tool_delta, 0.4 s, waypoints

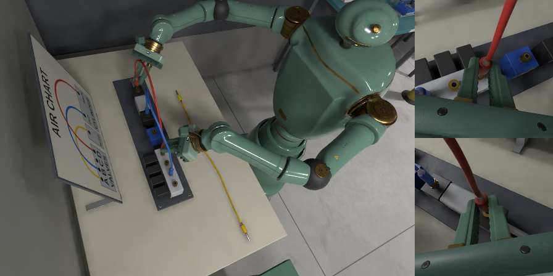R -128 766 682, -34 64 -69, -90 -1 44, 14. L -3 764 405, -76 64 12, 15 0 99, 14. Base. Camera 875, 15 85 50, 98 -18 0

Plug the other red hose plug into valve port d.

R486500511500500500486 L486501511500500500486 B500500500
